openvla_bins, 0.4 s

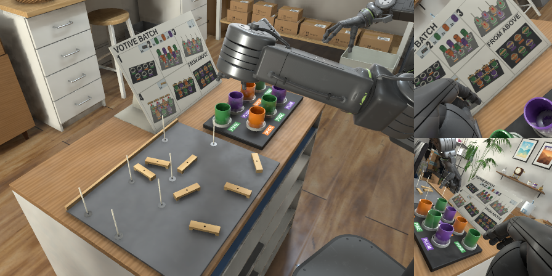R 477 -337 1198, -34 88 33, -94 -30 -18, 81, tips 13 -10 103, 18 89 104, 3 90 105, -11 90 102, -24 88 86. L 75 -175 1042, -1 79 61, 84 34 -43, 58, tips 12 9 104, 13 -86 104, 5 -37 63, -8 -33 55, -18 -33 50. Base. Camera 662, 1 -79 -62

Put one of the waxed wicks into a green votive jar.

128 128 128 128 128 128 255 128 128 128 128 128 128 128 128 128 128 128 128 128 128 128 111 154 97 129 129 127 78 128 114 128 128 142 128 128 128 128 128 128 128 128 128 128 128 128 128
